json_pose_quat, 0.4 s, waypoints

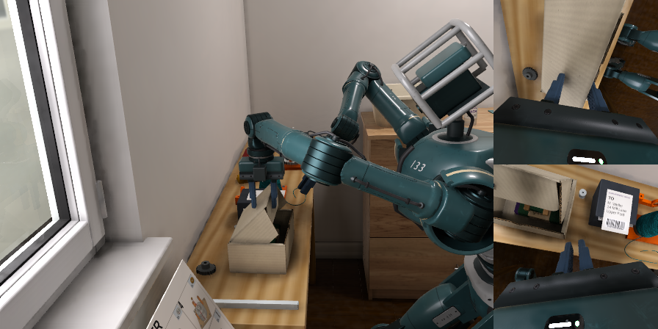R 399 -145 937, 56 1 -83, 36 -91 23, 12. L 496 6 956, 0 0 -100, -100 3 0, 42. Base. Camera 324 1243 1484, 16 -93 -32, -99 -14 -7
{"right": {"position": [0.399, -0.145, 0.937], "rotation": [0.060, 0.933, 0.209, 0.288], "gripper": 0.012}, "left": {"position": [0.496, 0.006, 0.956], "rotation": [0.000, 0.698, -0.716, 0.001], "gripper": 0.042}, "base": [0.000, 0.000, 0.000]}

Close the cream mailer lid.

{"right": {"position": [0.404, -0.150, 0.942], "rotation": [0.049, 0.924, 0.233, 0.299]}, "left": {"position": [0.492, 0.006, 0.952], "rotation": [-0.018, 0.698, -0.716, 0.021], "gripper": 0.040}}
